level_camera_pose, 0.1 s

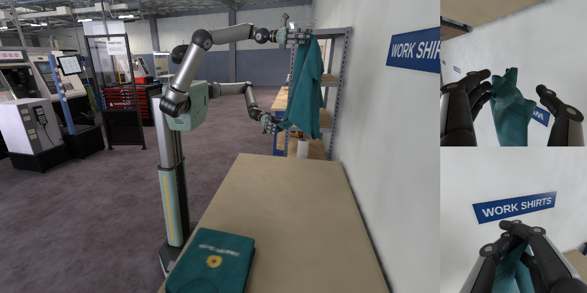R 399 -65 1159, 79 8 -60, -61 1 -80, 0, tips 0 8 140, 23 -14 139, 0 19 152, -23 -13 139. L 334 398 1285, 53 17 -83, 84 0 54, 80, tips 0 49 145, 23 -47 147, 0 -48 147, -23 -48 147. Base. Camera 822, -1 36 93, 100 3 0
R600484540579508440439501420000t500500500i500500500m500500500r500500500 L584599571553517417584500554080t500500500i500500500m500500500r500500500 B500500500

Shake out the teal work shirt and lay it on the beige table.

Rt500517486m500465485r500499500 L581598576553517417584500554080r500499500
